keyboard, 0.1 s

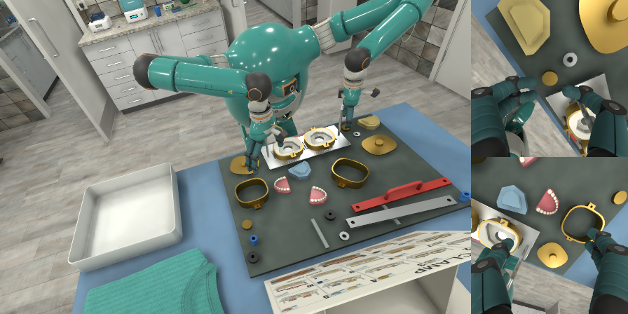R -4 555 554, 0 100 0, -70 0 -71, 116, tips 0 -67 146, 12 66 147, -12 66 147. L 302 633 758, 0 100 2, -28 1 -96, 35, tips 0 27 130, 12 -25 131, -12 -25 131. Base. Camera 686, -13 70 71, 98 18 0

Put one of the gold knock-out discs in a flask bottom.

R> z10 thumb 0 -3 -1 middle 0 1 0
